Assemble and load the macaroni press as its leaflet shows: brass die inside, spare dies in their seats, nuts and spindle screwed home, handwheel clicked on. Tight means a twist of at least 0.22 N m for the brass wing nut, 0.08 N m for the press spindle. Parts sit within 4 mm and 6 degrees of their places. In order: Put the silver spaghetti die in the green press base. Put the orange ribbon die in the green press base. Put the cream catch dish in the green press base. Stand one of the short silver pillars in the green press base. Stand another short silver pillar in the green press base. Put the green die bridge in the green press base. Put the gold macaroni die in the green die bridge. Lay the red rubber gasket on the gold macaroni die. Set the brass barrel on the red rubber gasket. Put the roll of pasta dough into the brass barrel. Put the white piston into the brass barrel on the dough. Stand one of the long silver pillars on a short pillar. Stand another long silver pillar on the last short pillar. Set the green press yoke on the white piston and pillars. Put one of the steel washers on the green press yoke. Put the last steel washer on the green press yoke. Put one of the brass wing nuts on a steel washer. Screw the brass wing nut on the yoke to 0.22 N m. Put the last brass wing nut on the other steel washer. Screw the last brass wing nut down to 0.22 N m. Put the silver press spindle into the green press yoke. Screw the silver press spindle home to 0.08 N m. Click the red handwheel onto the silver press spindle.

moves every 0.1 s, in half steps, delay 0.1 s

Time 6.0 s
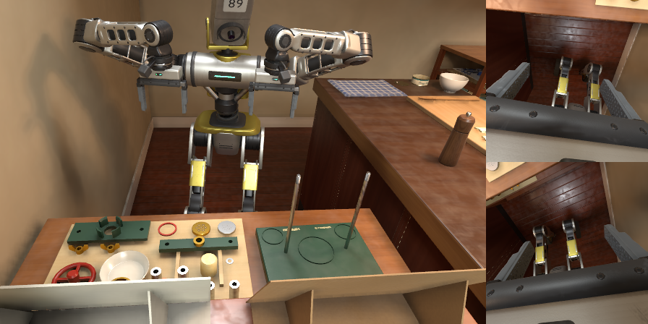C532 R447604481500600500400500506110e386561519 L526603477500600500400500506110e590559509

hold
R500496500 L500496500
R500484500e500484500 L500484500e500484500
R500468500e500466500 L500468500e500466500
R500456500e500456500 L500456500e500456500
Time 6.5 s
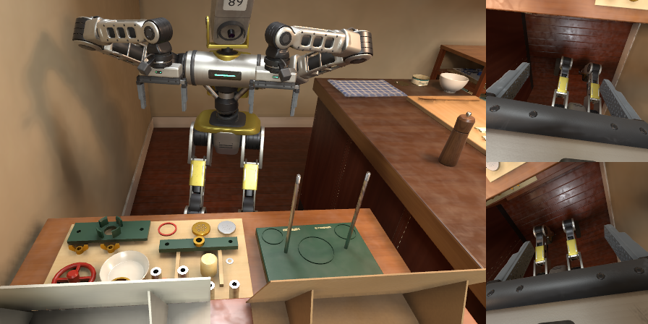C532 R447601481500600500400500506110e386560519 L526600477500600500400500506110e590558509

R500448500e502454500 L500448500e498454500
R500450500e502456500 L500448500e498456500
R500456500e500458500 L500454500e500458500
R500458500e500458500 L500460500e500458500
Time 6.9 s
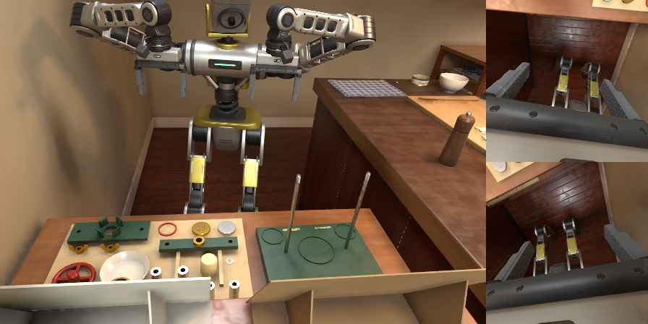C532 R447591481500600500400500506110e386550519 L526589477500600500400500506110e590548509

R500460500e500458500 L500462500e500458500
R500460500e500460500 L500460500e500460500
R500462500e500462500 L500462500e500462500
R500472500e498464500 L500472500e502464498
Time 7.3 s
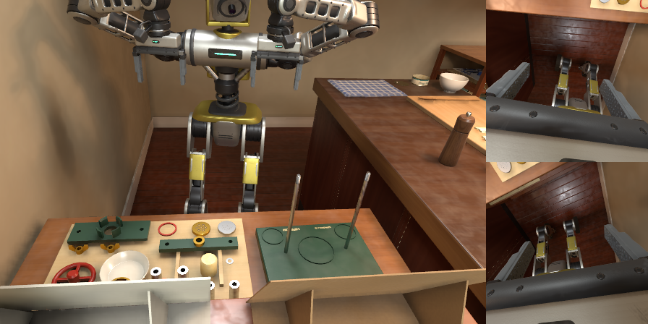C532 R447581481500600500400500506110e386541519 L526580477500600500400500506110e590539509

R500486500e498476500 L500486500e502476498
hold
hold
hold
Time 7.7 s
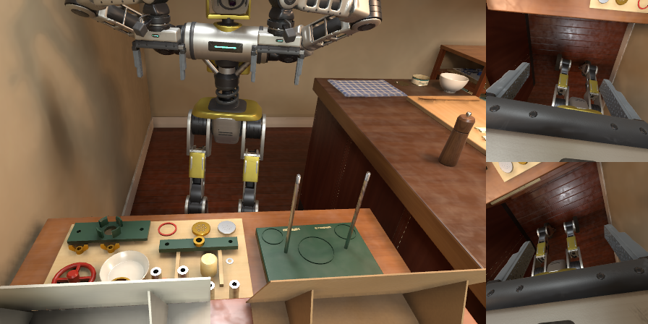C532 R447579481500600500400500506110e386536519 L526577477500600500400500506110e590534509

hold
L515498508
L532500515
L553500524
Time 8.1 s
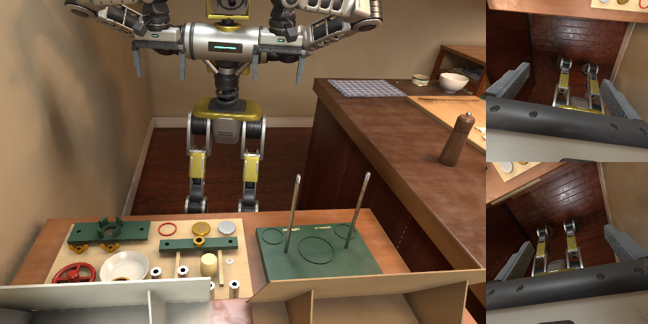C532 R446579481500600500400500506110e386536519 L528577478500600500400500506110e591534510

L566500533
L571500535
L570498533
L557498527e538524544
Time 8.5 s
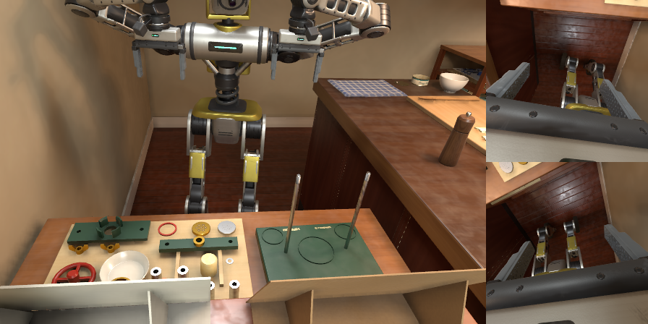C532 R447579481500600500400500506110e386536519 L543577485500600499400500506110e602540519

L540500518e523514532
R500500500 L521500509
L506500503
hold
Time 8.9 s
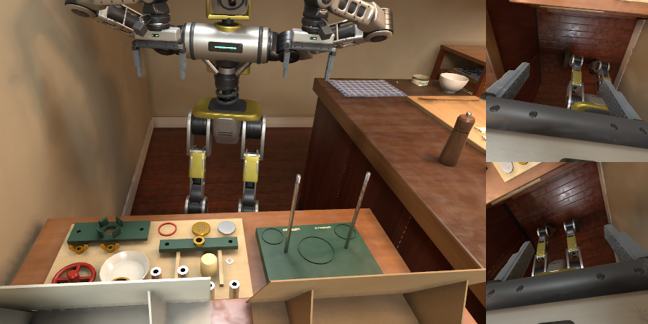C532 R447579481500600500400500506110e386536519 L550577489500600500400500506110e608544526

hold
B502500503
B507500513
B514500527
